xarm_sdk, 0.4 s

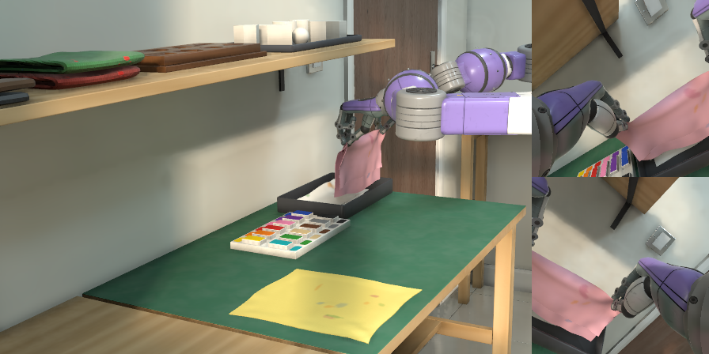R 657 -117 190, 44 1 -90, 90 2 44, 0, tips 17 32 124, 23 44 124, 6 43 123, -10 43 56. L 653 78 190, 44 1 -90, -90 -2 -44, 0, tips 16 -38 123, 24 -47 125, 6 -46 124, -10 -43 56. Base. Camera -202 1750 544, 53 -82 -23, -84 -54 -3
right.set_servo_cartesian([656.5, -116.6, 190.2, 153.9, 0.1, 91.2])
right.set_gripper_position(0)
right.move_thumb(16.6, 31.9, 124.0)
right.move_index(22.7, 44.4, 123.6)
right.move_middle(5.9, 43.0, 123.4)
right.move_ring(-9.8, 42.9, 55.8)
left.set_servo_cartesian([652.9, 78.1, 190.1, -154.0, 0.0, -88.8])
left.set_gripper_position(0)
left.move_thumb(15.6, -38.1, 123.3)
left.move_index(24.4, -47.1, 124.7)
left.move_middle(6.3, -46.2, 124.1)
left.move_ring(-9.9, -43.0, 55.5)
base.move(0.0, 0.0, 0.0)

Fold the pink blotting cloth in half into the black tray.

right.set_servo_cartesian([657.4, -119.1, 155.7, 156.0, -0.1, 91.2])
right.move_thumb(21.3, 74.3, 100.7)
right.move_index(15.3, 27.1, 113.4)
right.move_middle(2.8, 26.6, 111.6)
right.move_ring(-9.8, 43.0, 55.7)
left.set_servo_cartesian([654.0, 75.1, 154.7, -155.8, 0.0, -88.8])
left.move_thumb(21.5, -78.1, 100.0)
left.move_index(15.8, -27.2, 113.8)
left.move_middle(2.8, -27.0, 111.1)
left.move_ring(-9.9, -42.1, 56.1)
